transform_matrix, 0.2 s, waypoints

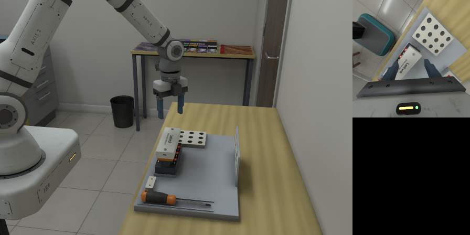R 445 328 988, 0 0 -100, 74 68 0, 70. Base. Camera 613 -664 1440, -13 90 -42, 99 15 0
matrix: -0.676 0.737 -0.002 0.445 0.737 0.676 -0.002 0.328 0.000 -0.003 -1.000 0.988; gripper: 0.070
base: 0.000 0.000 0.000

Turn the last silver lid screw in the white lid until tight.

matrix: -0.677 0.736 -0.002 0.437 0.736 0.677 -0.003 0.312 0.000 -0.004 -1.000 1.023
